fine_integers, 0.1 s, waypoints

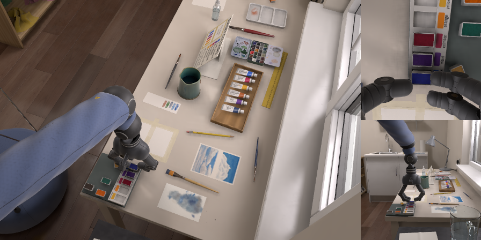R 728 -171 782, 0 1 -100, -96 29 0, 21, tips 0 -23 159, 15 22 161, -15 20 160. Base. Camera 864 -618 1823, 0 52 -85, 100 6 4
72825,-17057,78151,-18741,25134,115,2102,0,-2282,15858,1517,2189,16055,-1517,1951,15950,0,0,0

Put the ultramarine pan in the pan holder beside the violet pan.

72840,-17084,77608,-18744,25137,114,1827,0,-2100,15787,1517,2089,16055,-1517,1939,15958,-13,-25,4
